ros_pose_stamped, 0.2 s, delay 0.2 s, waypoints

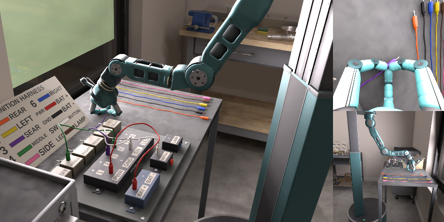R 519 -242 805, -6 -51 -86, -91 -32 26, 6, tips 0 -12 136, 9 5 134, -10 6 136. Base. Camera 434 888 1397, -11 -88 -46, -99 9 6
pose: {position: {x: 0.5190, y: -0.2418, z: 0.8054}, orientation: {x: 0.803, y: -0.533, z: 0.120, w: 0.239}}
gripper: {position: 0.0063}
thumb: {thumb_x: 0.0000, thumb_y: -0.0120, thumb_z: 0.1361}
index: {index_x: 0.0092, index_y: 0.0053, index_z: 0.1344}
middle: {middle_x: -0.0102, middle_y: 0.0059, middle_z: 0.1357}
base: {forward: 0.0000, left: 0.0000, turn_left: 0.000}

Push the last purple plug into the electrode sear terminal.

pose: {position: {x: 0.5193, y: -0.2420, z: 0.8376}, orientation: {x: 0.803, y: -0.533, z: 0.120, w: 0.239}}
gripper: {position: 0.0000}
thumb: {thumb_x: 0.0000, thumb_y: -0.0076, thumb_z: 0.1334}
index: {index_x: 0.0044, index_y: 0.0023, index_z: 0.1327}
middle: {middle_x: -0.0041, middle_y: 0.0019, middle_z: 0.1317}
base: {forward: 0.0010, left: 0.0000, turn_left: -0.001}
